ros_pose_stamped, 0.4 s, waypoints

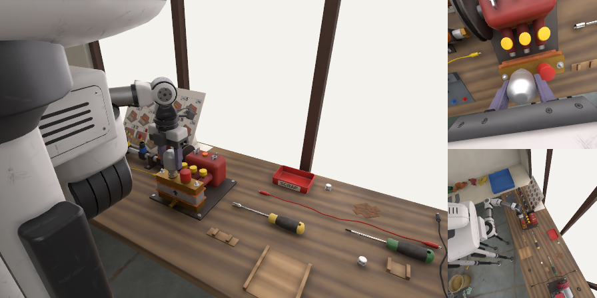R 582 140 147, 0 0 -100, -3 -100 0, 49. Base. Camera 51 -349 567, 77 44 -47, 49 -87 0
pose: {position: {x: 0.5823, y: 0.1402, z: 0.1467}, orientation: {x: -1.000, y: 0.015, z: -0.001, w: 0.002}}
gripper: {position: 0.0487}
base: {forward: 0.0000, left: 0.0000, turn_left: 0.000}

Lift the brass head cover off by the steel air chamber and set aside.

pose: {position: {x: 0.5817, y: 0.1399, z: 0.1622}, orientation: {x: -1.000, y: 0.016, z: -0.001, w: 0.001}}
gripper: {position: 0.0383}
base: {forward: -0.0001, left: 0.0000, turn_left: 0.000}
